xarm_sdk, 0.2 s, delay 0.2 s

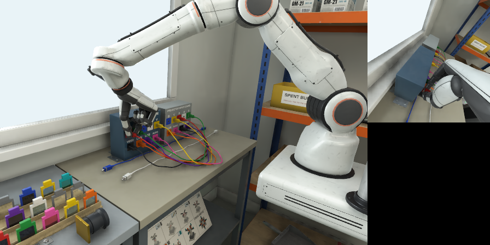R 643 223 121, 17 0 -99, -7 -100 -1, 0, tips 21 52 176, 23 82 178, 10 64 89, -15 62 79, -31 60 72. Base. Camera 6 783 427, 56 -77 -30, -79 -61 6
arm.set_servo_cartesian([643.5, 223.5, 120.7, -179.3, -9.8, -4.1])
arm.set_gripper_position(0)
arm.move_thumb(21.4, 52.5, 176.1)
arm.move_index(22.6, 81.5, 177.7)
arm.move_middle(9.7, 64.3, 89.0)
arm.move_ring(-14.7, 61.6, 78.9)
arm.move_little(-31.4, 59.6, 71.7)
base.move(0.0, 0.0, 0.0)

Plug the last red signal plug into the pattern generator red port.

arm.set_servo_cartesian([648.2, 221.6, 120.7, -179.4, -11.3, -3.6])
arm.move_thumb(25.5, 75.2, 168.2)
arm.move_index(26.6, 58.7, 168.9)
arm.move_middle(9.5, 64.1, 88.5)
arm.move_ring(-14.3, 61.5, 79.2)
arm.move_little(-30.6, 59.3, 72.3)
base.move(0.1, 0.0, 0.0)
